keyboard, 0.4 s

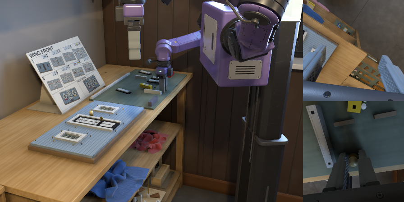R 56 575 1603, -1 100 0, 36 1 93, 21. L -47 204 881, 0 100 0, 6 0 -100, 94. Base. Camera 600, 0 37 93, 100 1 0

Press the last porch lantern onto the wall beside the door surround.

R> r8 x20
